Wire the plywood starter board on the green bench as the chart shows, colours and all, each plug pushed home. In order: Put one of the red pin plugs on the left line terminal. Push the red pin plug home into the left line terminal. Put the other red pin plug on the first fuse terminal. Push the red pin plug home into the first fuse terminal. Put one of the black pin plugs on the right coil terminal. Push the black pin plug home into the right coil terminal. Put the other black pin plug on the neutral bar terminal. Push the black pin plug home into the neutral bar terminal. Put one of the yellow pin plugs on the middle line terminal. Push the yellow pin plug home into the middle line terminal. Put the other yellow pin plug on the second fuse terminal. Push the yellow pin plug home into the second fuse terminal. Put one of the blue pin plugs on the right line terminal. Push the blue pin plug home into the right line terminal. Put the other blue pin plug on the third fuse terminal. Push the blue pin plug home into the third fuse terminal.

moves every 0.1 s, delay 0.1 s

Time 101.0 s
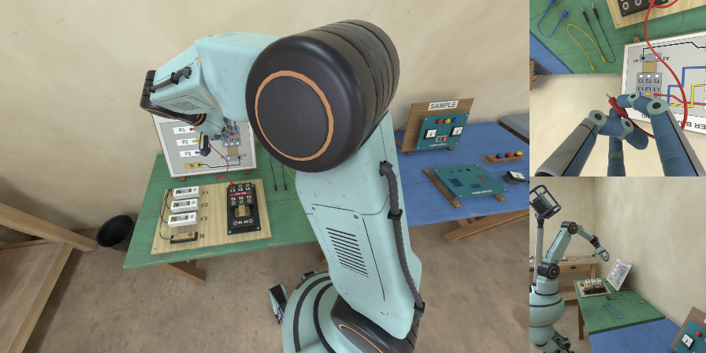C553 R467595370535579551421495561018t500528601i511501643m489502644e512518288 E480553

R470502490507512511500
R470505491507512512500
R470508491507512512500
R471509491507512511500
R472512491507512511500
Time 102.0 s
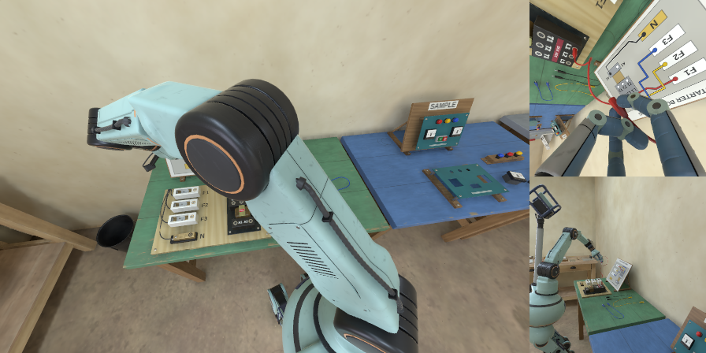C553 R436607360528577558469451581018t500528601i511501643m489502644e494530288 E480553

R479527494507512512500
R481529494507512511500
R484532494507512511500
R486535495507512512500
R488537496507512512500
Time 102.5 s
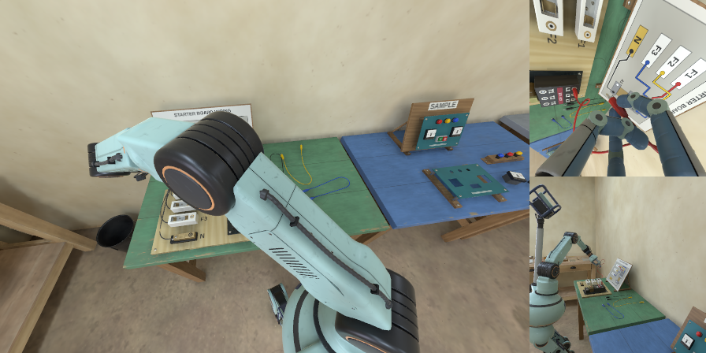C553 R426623357526574562500436577018t500528601i511501643m489502644e484540288 E480553

R490540497507512511500
R493539498506510509500
R496537498505508507500
R498531499503505505500
R498524500
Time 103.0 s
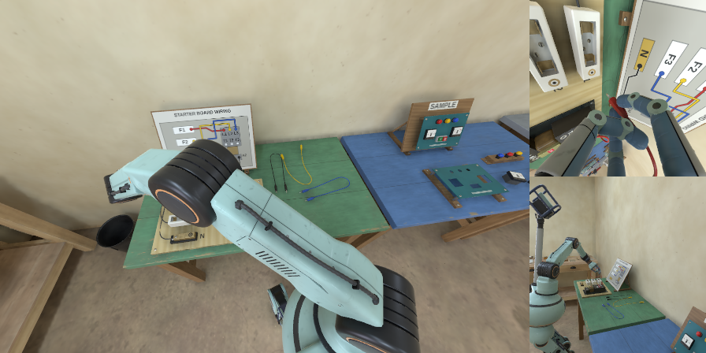C553 R422643356525572565525430567018t500528601i511501643m489502644e476552289 E480553

R500514500
hold
hold
hold
R496510499
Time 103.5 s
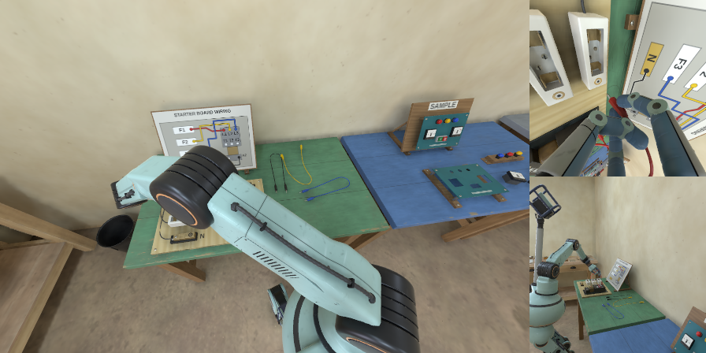C553 R422648356525572565527430567018t500528601i511501643m489502644e474556289 E480553

R493519499500500499500
R497519500
R502513502
R503507502500499500500
hold
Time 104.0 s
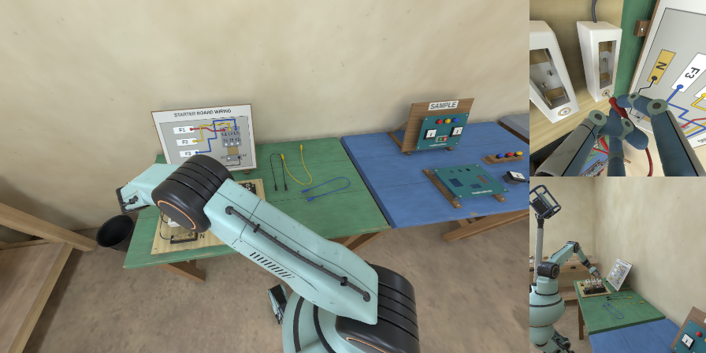C553 R421656356526571565526430567018t500528601i511501643m489502644e472561290 E480553

hold
hold
hold
hold
R502501501
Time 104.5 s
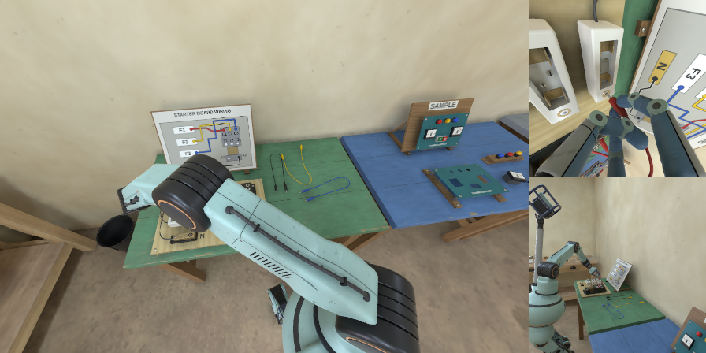C553 R421656356525571565525430567018t500528601i511501643m489502644e472561290 E480553

R504503502
R504503503
R503502502
R501502501
R500502500499500499500
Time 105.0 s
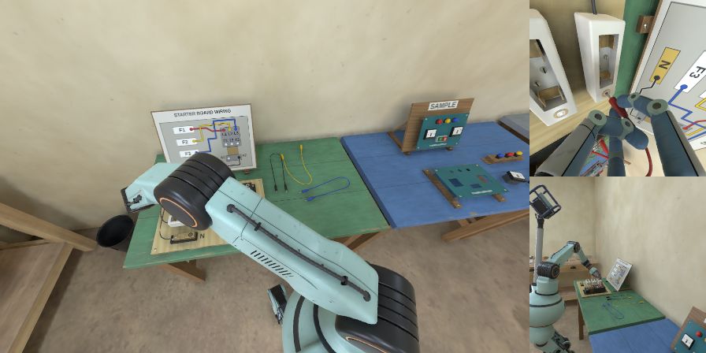C553 R422657357525571565525430567018t500528601i511502643m489502644e472561291 E480553

R499502499
R498501499
hold
R500501500
hold
